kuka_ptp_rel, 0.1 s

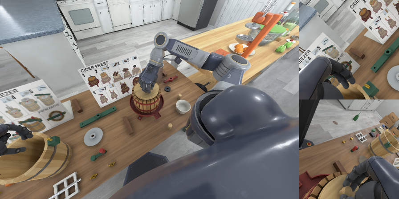R joints 63 86 -83 88 123 -94 -85, 407 -242 248, 1 1 -100, -38 92 0, 12, tips 16 34 124, 21 61 125, 4 61 125, -12 56 122, -28 58 109. L joints 85 74 -64 122 78 -85 15, 403 296 294, 0 0 -100, -97 26 0, 28, tips 15 -25 124, 24 -68 126, 6 -68 125, -10 -40 66, -22 -39 59. Torso joints 560. Base. Head -32 54. Camera 94 -39 671, 49 -31 -81, -54 -84 0

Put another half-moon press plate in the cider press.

R: PTP_REL {A1 0.05, A2 -0.31, A3 -0.20, A4 0.12, A5 -0.30, A6 0.19, A7 -0.08}
R: GRIP(0.0)
L: GRIP(28.3)
